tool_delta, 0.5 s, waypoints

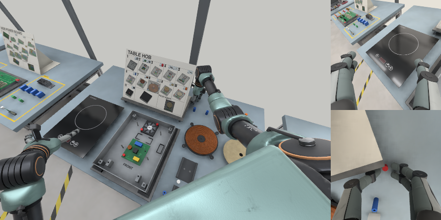R 205 658 588, 0 100 0, 63 0 78, 21, tips 0 -20 146, 12 19 147, -12 18 147. L -443 470 236, -42 59 69, 91 24 34, 126, tips 0 75 145, 12 -74 147, -12 -74 147. Base. Head -22 52. Camera 1537, 0 79 61, 100 0 0

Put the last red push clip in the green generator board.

R500500500500500500490t500505500i500495500m500495500 L500500500500500500500 B500500500
